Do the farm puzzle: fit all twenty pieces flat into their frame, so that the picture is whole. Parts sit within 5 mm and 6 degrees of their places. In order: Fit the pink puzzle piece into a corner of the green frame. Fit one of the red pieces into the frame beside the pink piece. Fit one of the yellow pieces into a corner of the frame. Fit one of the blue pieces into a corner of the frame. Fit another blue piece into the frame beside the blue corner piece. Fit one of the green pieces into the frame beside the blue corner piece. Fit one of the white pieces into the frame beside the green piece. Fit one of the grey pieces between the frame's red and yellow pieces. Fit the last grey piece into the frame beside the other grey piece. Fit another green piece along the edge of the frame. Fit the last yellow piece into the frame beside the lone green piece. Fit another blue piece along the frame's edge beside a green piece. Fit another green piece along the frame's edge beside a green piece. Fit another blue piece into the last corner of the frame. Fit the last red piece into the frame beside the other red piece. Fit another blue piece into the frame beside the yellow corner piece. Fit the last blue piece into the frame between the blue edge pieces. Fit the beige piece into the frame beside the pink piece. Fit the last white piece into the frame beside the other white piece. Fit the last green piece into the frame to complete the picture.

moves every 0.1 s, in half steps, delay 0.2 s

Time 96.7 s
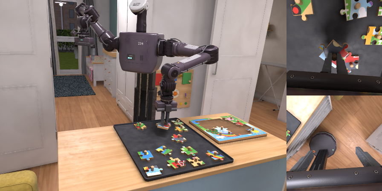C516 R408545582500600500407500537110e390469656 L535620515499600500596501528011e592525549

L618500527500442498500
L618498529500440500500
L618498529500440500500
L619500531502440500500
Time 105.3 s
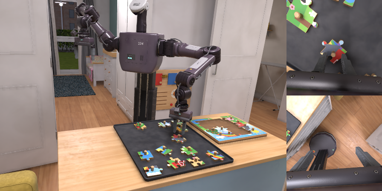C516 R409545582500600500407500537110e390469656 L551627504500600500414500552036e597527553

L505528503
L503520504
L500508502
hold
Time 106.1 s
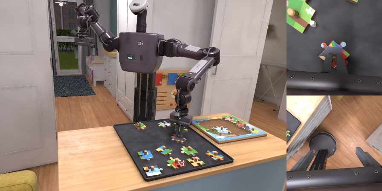C516 R408545582500600500407500537110e390469656 L551633505500600500414500552011e596529552

hold
L500476502
L505452503
L524440512
L548442522
L583458535
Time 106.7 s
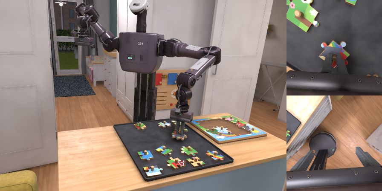C516 R408545582500600500407500537110e390469656 L552627505500600500414500552011e598527553

L609480547
L618492549500502500500
L620496549
L620498549
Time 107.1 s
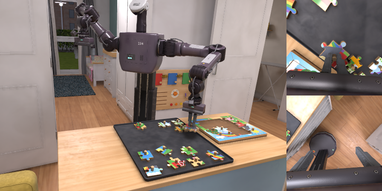C516 R409545582500600500407500537110e390469656 L572620513499600500415500552011e609525568

L618500549e526500581
L618500551500502498500e521504576
L618498551e516502570
L618498551500502500500e510498561
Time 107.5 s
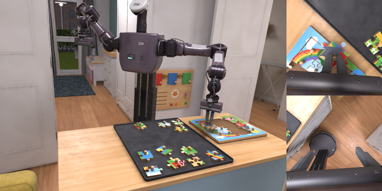C516 R409545582500600500407500537110e390469656 L599620523500600500415500553011e618524587

L618498549e508488547
L620498549e502480534
L615500548
L600504542500502498500
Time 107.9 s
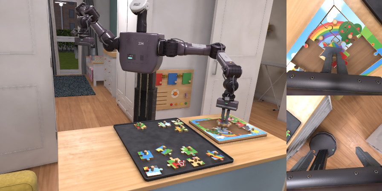C516 R409545582500600500407500537110e390468656 L625620534499600500416499554011e621523601

L581510533
L555514523
L531516515
L513508508
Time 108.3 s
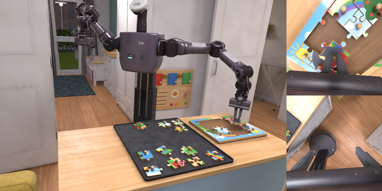C516 R409545582500600500407500537110e390468656 L646622542500600500416500555011e621521605

hold
hold
L498498502
L498504502
L498508502
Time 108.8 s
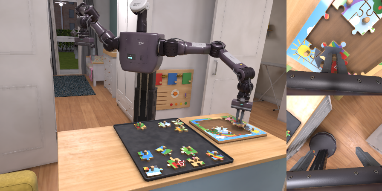C516 R409545582500600500407500537110e390468656 L649623544500600500416500555011e621521604

L498508502
L498508502
L499510504
L498510502
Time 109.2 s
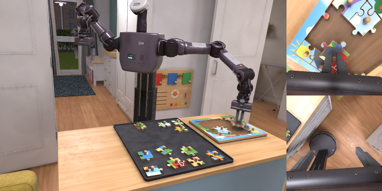C516 R409545582500600500407500537110e390468656 L649625544500600500416500555011e621521603

L498508502
L498508502
L498508502
L498508502
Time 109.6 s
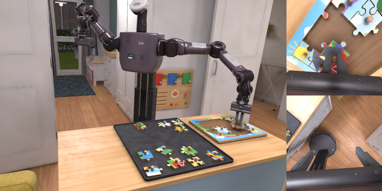C516 R409545582500600500407500537110e390468656 L649628544500600500416500555011e621521602

L498510502
L498510502
L498508502
L498508502
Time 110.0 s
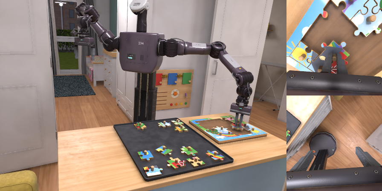C516 R409545582500600500407500537110e390468656 L649630544500600500416500555011e621522601

L500504502
L500500502
hold
hold
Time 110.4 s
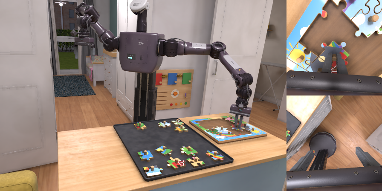C516 R408545582500600500407500537110e390468656 L649632544500600500416500555011e620522600

L500500502500500500525
L500498502
hold
hold
L498498502
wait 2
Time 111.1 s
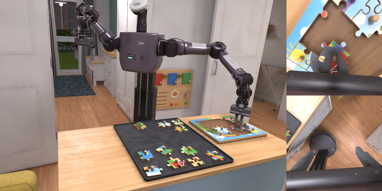C516 R409545582500600500407500537110e390468656 L649632544500600500416500555021e620522600

hold
L498476502
L494454499e501498520
L469450487500504500500
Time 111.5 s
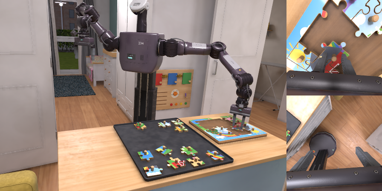C516 R409545582500600500407500537110e390468656 L649632544500600500416500555036e620522600

L440458469500508500500
L414472456500510500500
L395486451500512500500
L385494452500514500500
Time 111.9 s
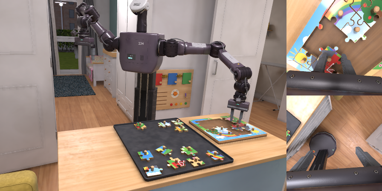C516 R409545582500600500407500537110e390469656 L640622539500600500418500558036e621521603

L384498458500512500500
L383498465500512502500
L382498471500512502500
L379498478500512500500
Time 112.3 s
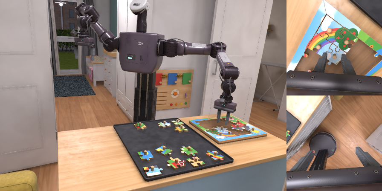C516 R408545582500600500407500537110e390468656 L614621528500600500424500565036e620522597

L377498482498514500500
L376498486498514500500
L377498492500512500500
L376498498500512500500
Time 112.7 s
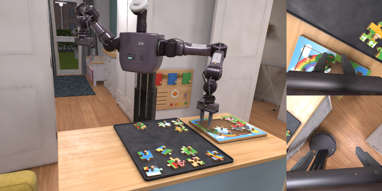C516 R408545582500600500407500537110e390468656 L588621523500600500431500573036e618523586

L375498504500512502500
L376498510500512502500e457506426
L377498514500512500500e450502421
L378498520500512500500
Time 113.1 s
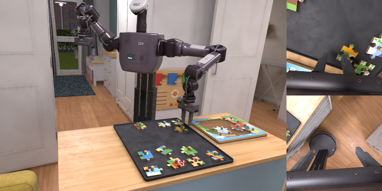C516 R409545582500600500407500537110e390468656 L560621522500600500438500579036e611525571

L381496526500514500500
L380496532500514500500
L383500538500512500500
L384502544500512500500e410508436
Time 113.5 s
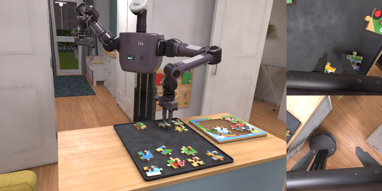C516 R408545582500600500407500537110e390469656 L533621527500600500446500584036e599527555

L388504547500512502500e401494441
L406510542500510502500e407496455
L429520536500508500500e428510469
L456526526500506500500e448516482
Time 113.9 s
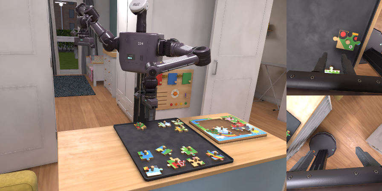C516 R408545582500600500407500537110e390468656 L508622536500600500454500589036e579528540

L478524516500504502500
L493514507
hold
L500498500498502500500
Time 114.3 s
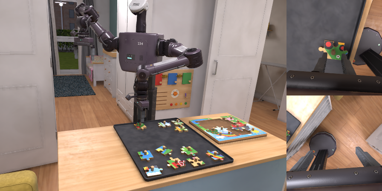C516 R408545582500600500407500537110e390469656 L499627540500600500458500591036e567530536

hold
L500498502500500500500
L502502502
L502514498
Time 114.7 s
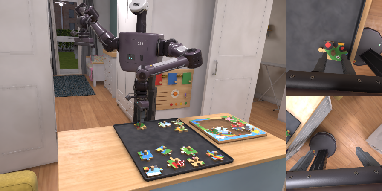C516 R408545582500600500407500537110e390469656 L499627540500600500458500591036e567530536

L501528496500500500464
L502528498
L502520500
L500510502
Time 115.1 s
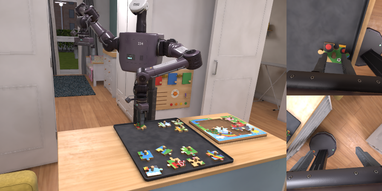C516 R408545582500600500407500537110e390469656 L499631539500600500458500591036e566532536

hold
hold
hold
hold
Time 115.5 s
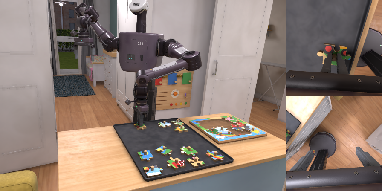C516 R408545582500600500407500537110e390469656 L499634540500600500458500591012e566534536

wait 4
L504500499
hold
hold
hold
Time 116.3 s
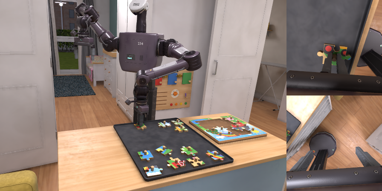C516 R408545582500600500407500537110e390469656 L499634539500600500458500591011e566534536

L502478502
L504454501
L521442490500492500500
L545442476500482500500
L577458463500472500500e574474528
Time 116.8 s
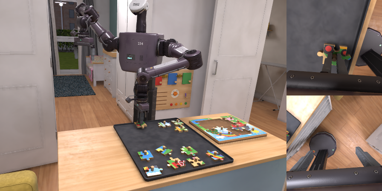C516 R408545582500600500407500537110e390469656 L500629539500600500458500591011e568532536

L602478457502466500500e590478542
L617492458500462500500e592488554
L620498466500462500500e589494562
L622500476500462500500
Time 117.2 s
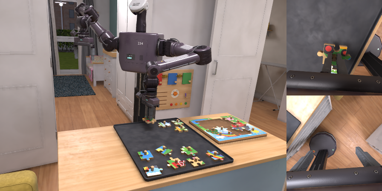C516 R408545582500600500407500537110e390469656 L515620532500600500441500581011e583526543

L623498486500462500500
L623498496500462498500
L623500506500462498500
L624500514500462498500
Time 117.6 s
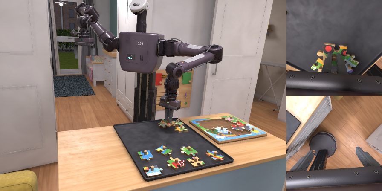C516 R408545582500600500407500537110e390469656 L542620525499600500420499560011e603525559

L623498522500462500500
L619498533500464500500
L616498542500464498500e528498597
L612498550500462498500e520500598
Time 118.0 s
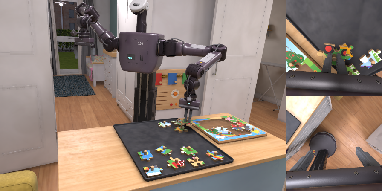C516 R409545582500600500407500537110e390469656 L570620528499600500406499534011e615524579

L609498557500462500500e512500597
L604498566500462500500e506496598
L600500575500462500500e500494595
L593500582500462498500e493494594
